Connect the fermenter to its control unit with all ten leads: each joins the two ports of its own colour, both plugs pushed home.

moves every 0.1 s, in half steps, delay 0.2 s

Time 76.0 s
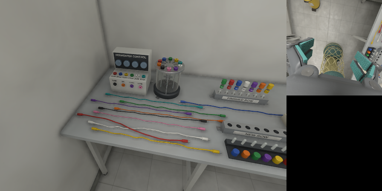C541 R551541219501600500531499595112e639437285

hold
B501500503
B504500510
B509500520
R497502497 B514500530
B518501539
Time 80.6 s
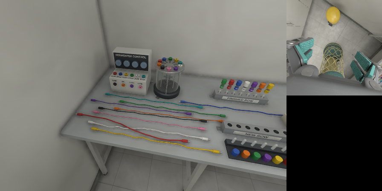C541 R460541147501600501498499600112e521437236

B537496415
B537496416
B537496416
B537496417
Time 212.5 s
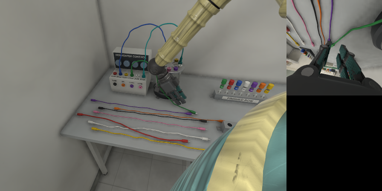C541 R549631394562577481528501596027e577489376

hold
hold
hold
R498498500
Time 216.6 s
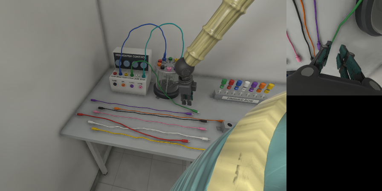C541 R559634396529595511535479591027e594473367

R474490496478490472500
R474490496476490470500
R478494497478494472500
R484498498479498475500e453540518
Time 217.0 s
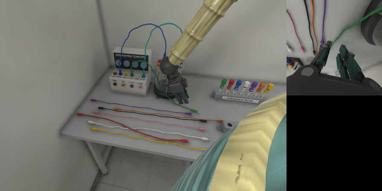C541 R553631395548588500522488597027e582478370

R490500498486500482500
hold
hold
hold
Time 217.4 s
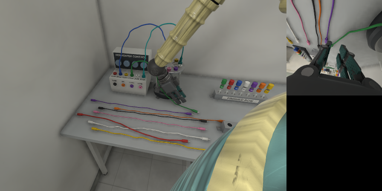C541 R549630395563577489518499598027e572485373

hold
hold
hold
hold
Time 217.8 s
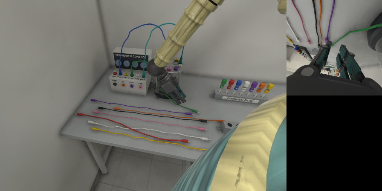C541 R549630395563577489518499598027e572485373

R524506493497502493500
R550514487497504487500
R568520481496504483500e498518510
R577522477494504480500e499524512
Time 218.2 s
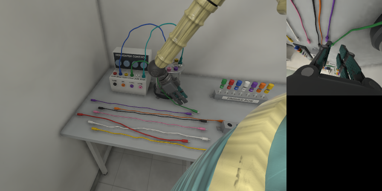C541 R553631394566574488519500598027e572486373

R571524477496504481500e495526513
R557524484498502483500
R537528490498502489500
R518530494
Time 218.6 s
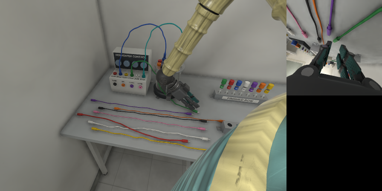C541 R569636389575564483522500598027e572490376

R507518497499500498500
hold
hold
hold
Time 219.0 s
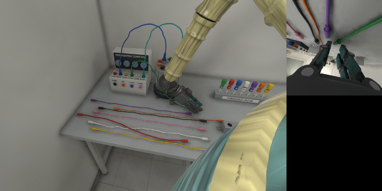C541 R573641388577561482522500597027e569495378

R500500500
hold
R500500500500500500486
hold
hold
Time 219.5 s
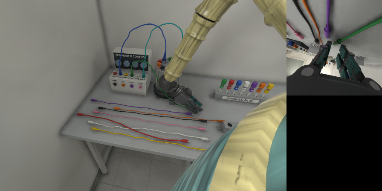C541 R573641388577561482522500597026e569495378

hold
R498502500
R498506500499500496500
R496508501497500487500
R494508501495500476500
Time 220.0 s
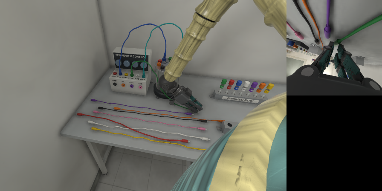C541 R573641388577561482522500597014e569495378

R492508500495500470500e439552506
R492508500493498470500
R494512501495498478500
R498516500498500491500
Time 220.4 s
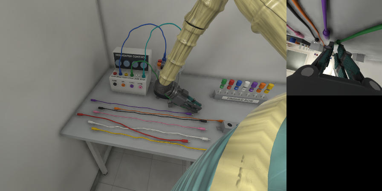C541 R571641388586547480523500597014e559502379

R500518500498500500500
hold
R500516498499498504497
hold
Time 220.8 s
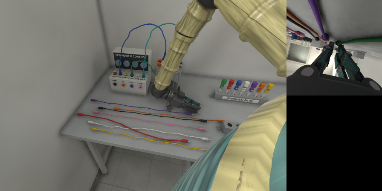C541 R570642389591536479523500597015e553508379

hold
hold
hold
R500504498500500500493
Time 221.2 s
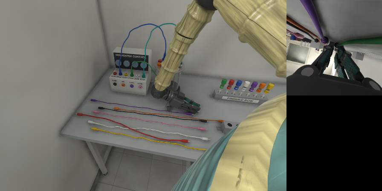C541 R570643389591537480522500598013e553509379

R500504498500500500493
R500504500500500500494
hold
hold
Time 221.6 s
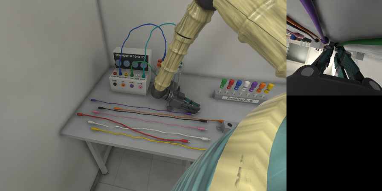C541 R570643389591537480522500598012e552509379

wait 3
R500480498501500502500
R498454491503500503500
R490434471511502505500e511422472
R483430449521502509500e509410461
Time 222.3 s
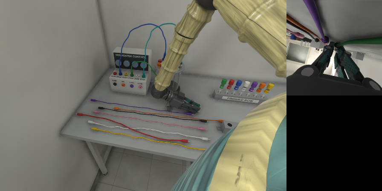C541 R570642389591537480522500598012e553507379

R480428436526502510500e503400451
R477428429528504511500
R476428425528508511500
R476428425528510513500
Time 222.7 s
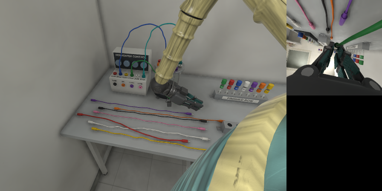C541 R567627379588545486522488597012e554488370

R476428427526510512500e506408428
R475428429526512510500e513414427
R476428437528516511500e518416422
R475426447528518513500e525416418
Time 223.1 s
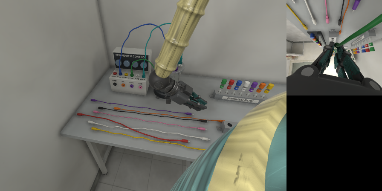C541 R562611363583555492529470591012e553466355

R476428464527520515500e533422421
R476432480527520517500e540430425
R477436501525520516500e542442432
R478440513525520516500e543450438
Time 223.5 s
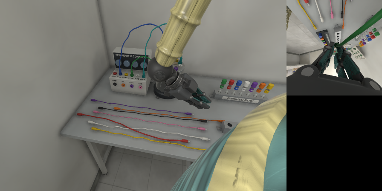C541 R557595351576564496543454578012e558448337

R479442528525520516500e542458444
R478444540525520516500e540466450
R480448553525520518500e538474460
R481452563525520518500e534478467
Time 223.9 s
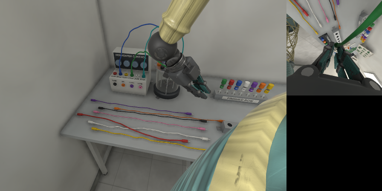C541 R552582353567574499559447561012e568437322

R483454574525520518500e530484478
R483456580525520518500e526490485
R484458589525520518500e522494493
R484460595525518518500e520498501
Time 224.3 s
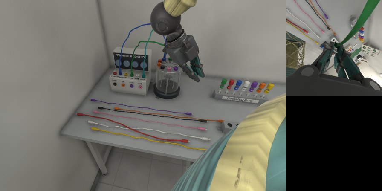C541 R548571367556582503575447540012e576432316

R484464597522518521500
R486466597521518525500
R486466595521516525500e530504513
R485466593523514526500e531506515
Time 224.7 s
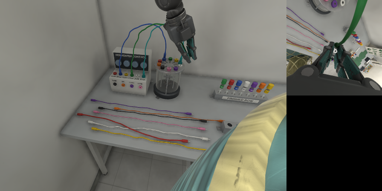C541 R545562387545589510587454519012e581431316

R485468591522514528500e531506515
R485470591520512527500e531508517
R487476593520510527500e528512523
R487488593522510528500e524514528
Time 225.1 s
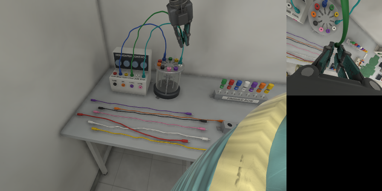C541 R542554408528594520596471501012e588433320

R489510592520510527500e514520538
R492532586517508522500e502528546
R495556573511504515500
R500576555506502508500
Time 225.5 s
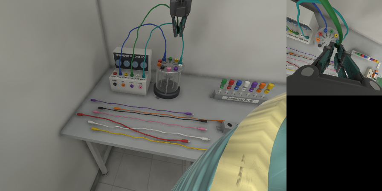C541 R539552428511594532599492490012e593436326

R501586541
R501588533
R502578527e477536546
R504564519
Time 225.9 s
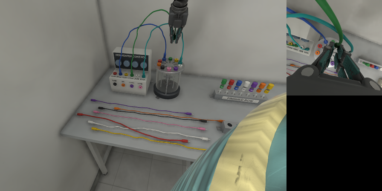C541 R539567442505593536599499487012e589444338

R502538509
hold
hold
hold
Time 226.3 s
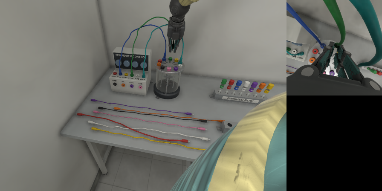C541 R540580447505593537599500487012e585451346

hold
hold
R500500500
R498506500
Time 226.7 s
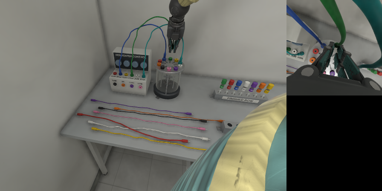C541 R540580447505593537599499487012e585451346

R497526497501500502500
R495542497
R494540499
R496530499500498500500
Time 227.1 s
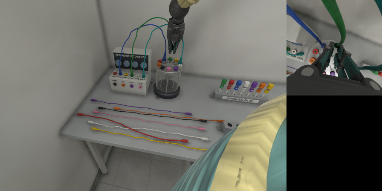C541 R540583447505593537599500487012e583451347

R500524498
R502520499
R500516500
R498512500e498506508
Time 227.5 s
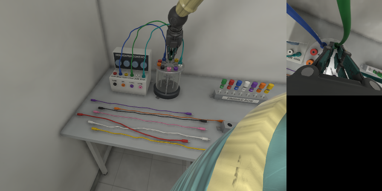C541 R539590446504593537599500488012e580454349

hold
hold
hold
R502514500496500501500
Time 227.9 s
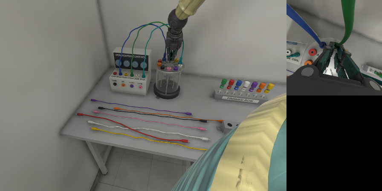C541 R539592446504592538599500488012e578455350

R502524500494500501500
R504532501
R504538501492502498500
R504532501492502498500
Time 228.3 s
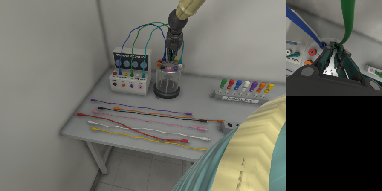C541 R539593446504593537599501488012e579455351

hold
hold
R506536499
R506540499490500500500
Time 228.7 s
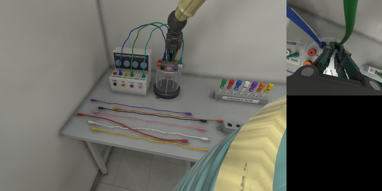C541 R539594446505593537599500488012e578456352

hold
hold
R506528501492502500500
R504518501494502501500
R502508500498502501500
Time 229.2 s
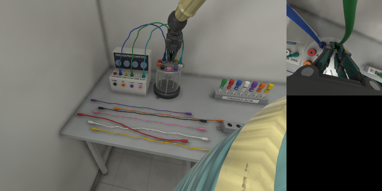C541 R539594446504593538599500488012e578456352

R500500500500500500500
R500498500
hold
hold
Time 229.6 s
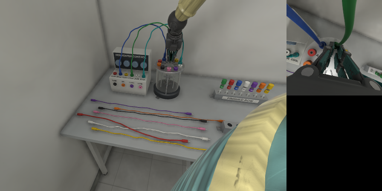C541 R539594446504593538599500488012e578455351

R500498500500502500514
hold
R500498500
hold
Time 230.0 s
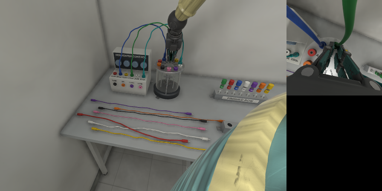C541 R539594447504593537599500488016e578456351

R498490491
R497476477
R496452464e517466463
R494430462e529458453
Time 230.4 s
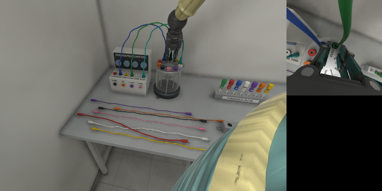C541 R539593446505593537599500488027e578455350

R496416462e534454448
R496410464e538454443
R494408464500498500500e540458442
R494406462e542460442
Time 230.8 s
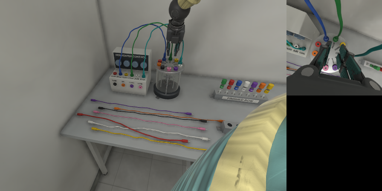C541 R538579438504593537599500488027e583446340

R496406462500496500500e548464445
R500410465500488500500
R500426471498480500500
R505450481498472500500
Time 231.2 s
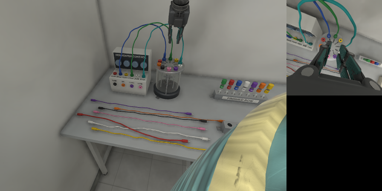C541 R537558430504592538599500490027e592437327

R506476491500468500500
R508498502500466500500
R504518507500466500500
R501540515500468500500
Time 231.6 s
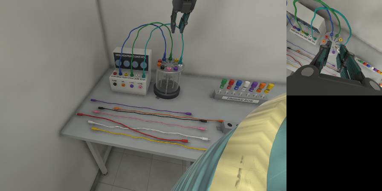C541 R538546425496592538600500509027e607435322

R497556520500474500500e535540553
R492564525500484500500
R490568524500492500500
R488568524500496500500
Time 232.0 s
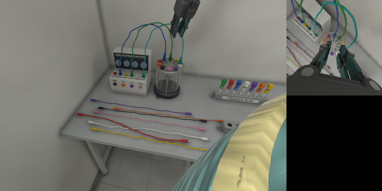C541 R539554428488593536595500532027e618442331

R488568524
R490568524e468528542
R490566524e470528540
R491558522e469526536
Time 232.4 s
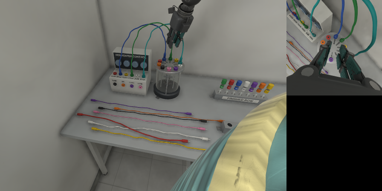C541 R536569434486593535593500536027e612448341

R492540515
R497518503
hold
hold
